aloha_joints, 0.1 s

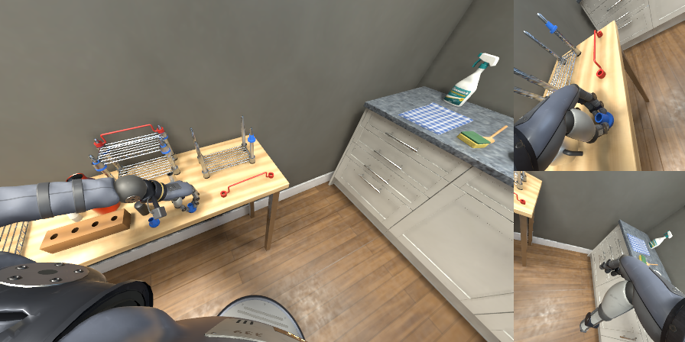R joints 104 111 -68 124 -78 84 -172, 330 -450 321, 0 0 -100, 99 14 0, 96, tips 15 -12 123, 21 106 124, 4 106 125, -13 107 122, -28 104 102. L joints 25 92 -57 125 59 -26 18, 392 337 23, 0 0 -100, -87 49 0, 13, tips 16 -33 124, 24 -61 125, 7 -60 125, -10 -40 63, -21 -39 57. Torso joints 726. Camera 127 19 577, 66 16 -74, 24 -97 0
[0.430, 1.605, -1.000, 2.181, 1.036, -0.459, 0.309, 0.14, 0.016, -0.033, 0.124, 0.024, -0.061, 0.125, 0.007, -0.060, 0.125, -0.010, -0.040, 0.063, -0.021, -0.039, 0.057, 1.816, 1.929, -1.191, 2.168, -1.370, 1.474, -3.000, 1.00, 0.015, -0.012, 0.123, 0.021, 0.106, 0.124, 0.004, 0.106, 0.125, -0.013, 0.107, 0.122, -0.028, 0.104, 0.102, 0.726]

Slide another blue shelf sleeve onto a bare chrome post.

[0.431, 1.606, -0.998, 2.182, 1.041, -0.460, 0.307, 0.00, 0.016, -0.045, 0.121, 0.023, -0.057, 0.124, 0.006, -0.054, 0.123, -0.010, -0.040, 0.060, -0.020, -0.040, 0.055, 1.816, 1.929, -1.191, 2.168, -1.370, 1.474, -3.000, 1.00, 0.015, -0.012, 0.123, 0.021, 0.106, 0.124, 0.004, 0.106, 0.125, -0.013, 0.107, 0.122, -0.028, 0.104, 0.102, 0.726]
